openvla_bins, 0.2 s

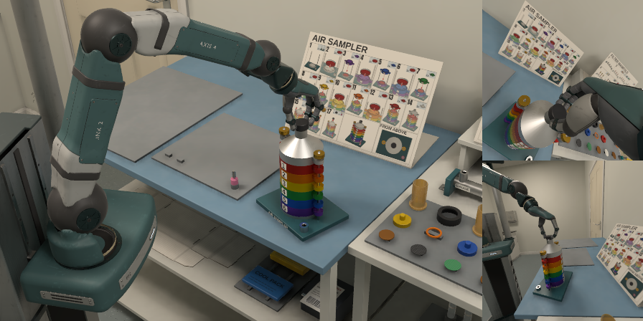R 142 -90 1575, 5 83 56, 83 -35 44, 28, tips 16 25 124, 24 68 125, 6 68 125. Base. Camera 1085, -6 -83 -56

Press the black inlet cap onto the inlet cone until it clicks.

128 132 131 129 127 128 35 128 128 128 128 128 128 128 128 128 128 128 128
